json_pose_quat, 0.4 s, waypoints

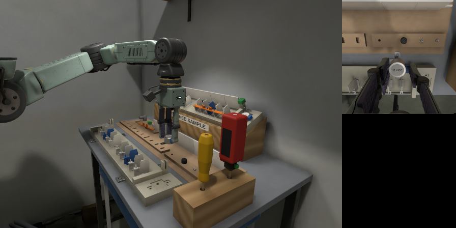R 636 -219 117, 1 0 -100, -8 -100 0, 39. Base. Camera 276 -689 339, 59 76 -26, 79 -61 1
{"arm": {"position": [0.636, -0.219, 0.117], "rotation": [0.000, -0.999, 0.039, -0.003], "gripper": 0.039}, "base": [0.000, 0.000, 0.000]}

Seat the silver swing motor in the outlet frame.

{"arm": {"position": [0.564, -0.283, 0.109], "rotation": [0.000, -0.999, 0.039, 0.000], "gripper": 0.030}}
